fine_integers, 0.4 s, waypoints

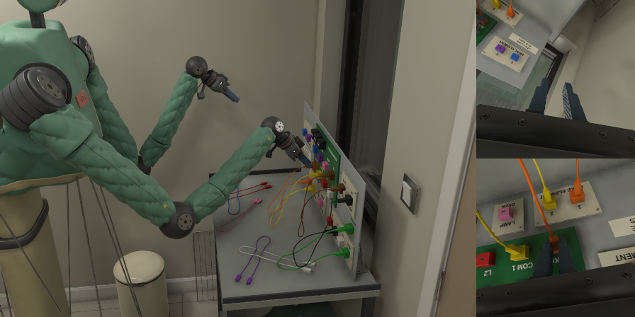R 913 122 187, 67 0 -74, 0 100 0, 10. L 664 403 366, 72 8 -69, -30 93 -20, 24. Base. Camera 501 -1434 983, 8 90 -44, 99 -10 -2
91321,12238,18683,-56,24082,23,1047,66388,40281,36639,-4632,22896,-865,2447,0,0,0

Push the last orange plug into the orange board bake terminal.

91272,12258,18681,-58,24077,16,2447,66347,40278,36664,-4631,22890,-870,2447,0,0,0
